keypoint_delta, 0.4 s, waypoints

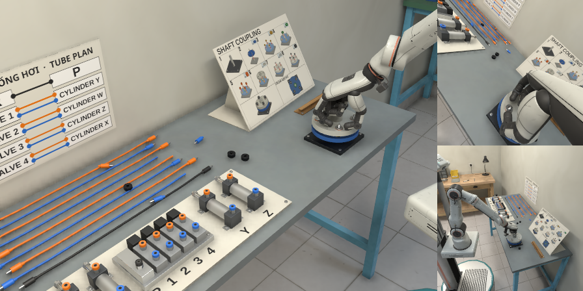R 334 802 1265, 0 100 0, -91 0 40, 18, tips 24 37 155, 25 90 157, 9 62 97, -14 58 86, -31 57 78. Base. Camera 880, -2 56 83, 100 4 0

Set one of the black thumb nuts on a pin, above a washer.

R517464537504500497497500504t500499499i499504500m499500508r500498506l501500504 B500500500
